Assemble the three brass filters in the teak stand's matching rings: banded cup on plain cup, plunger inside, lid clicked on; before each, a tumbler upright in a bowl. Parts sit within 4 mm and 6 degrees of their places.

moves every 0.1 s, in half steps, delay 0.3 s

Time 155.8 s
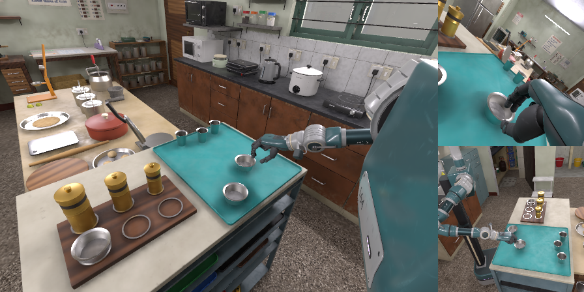C534 R544625419467593519420462547022t515528624i524565625m506565626r490540566l478539560e647559364

R485536505499500497500
R488532504
R488526502
R493516501
hold
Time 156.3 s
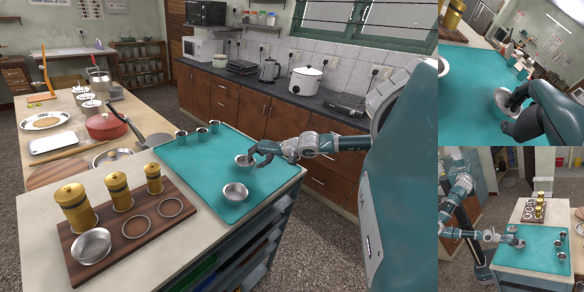C534 R541634420468593518420463547022t515528624i524565625m506565626r490540566l478539560e643566365

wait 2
R499500497t500505500i500495500m500494500
R499502497
Ri500495500m500494500
Rt500504500i500495500m500494500
Rt500504500i500495500m500494500
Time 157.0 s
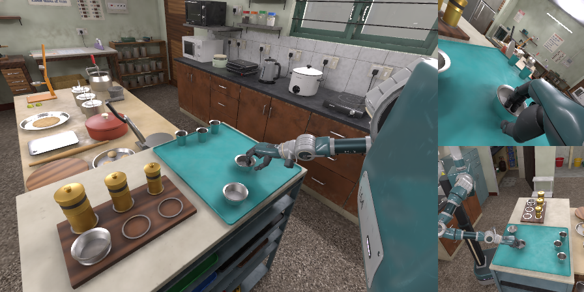C534 R540636420468593518420463547017t515531624i524563626m506562626r490540566l478539560e642567365

Rt500504500i500494500m500494500
Rt500504500i500494500m500495499
Rt499500500i500494500m500499499
Rt500505498i499498499m500497498
Rt501509497i499497498m499495498r500500497l501501498
